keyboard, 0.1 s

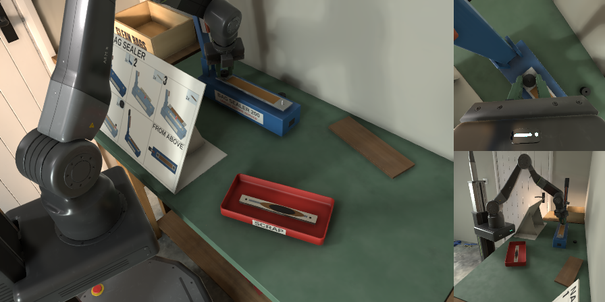R -56 635 985, -7 94 33, 98 0 21, 27. Base. Camera 736, -5 71 70, 100 7 0

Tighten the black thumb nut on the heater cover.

> e9 x7
